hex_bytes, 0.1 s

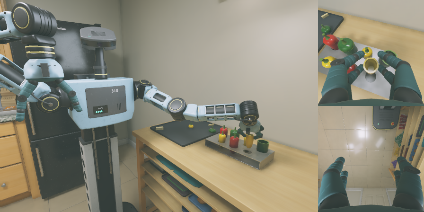R -296 111 434, 0 100 0, 80 0 60, 112, tips 19 -66 131, 19 66 131, -19 66 131, -19 -66 131. L 462 336 785, 43 69 58, 81 0 -59, 27, tips 18 22 131, 19 -22 131, -19 -23 131, -19 23 131. Base. Camera 1330, 0 23 97, 100 1 0

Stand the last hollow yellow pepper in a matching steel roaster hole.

8008008008008008000008008008008008008008008008008008008007BE8037DF7F381C7F1C0F800800800800800800800800800800800800800800800
